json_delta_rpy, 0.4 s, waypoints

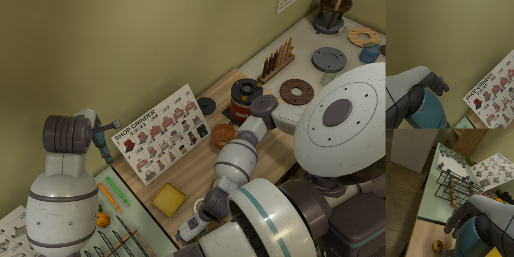R 227 348 65, 0 0 -100, 8 100 0, 34, tips 22 31 153, 34 85 155, 9 85 155. L 517 479 509, 0 0 -100, -100 0 0, 119, tips 21 14 152, 30 -130 154, 6 -130 154. Base. Camera -4 361 1208, 51 -18 -85, -45 -89 -9

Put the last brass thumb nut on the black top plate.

{"right": {"position": {"x": -8.9, "y": 1.1, "z": -45.7}, "rotation": {"roll": 0.0, "pitch": 0.1, "yaw": 0.5}, "grip": 0.29, "thumb": {"thumb_x": 0.0, "thumb_y": -0.1, "thumb_z": 0.0}, "index": {"index_x": 0.1, "index_y": 0.3, "index_z": -0.3}}, "left": {"position": {"x": 0.1, "y": 0.2, "z": 0.1}}, "base": {"forward": 0.1, "left": 0.1, "turn_left": 0.0}}
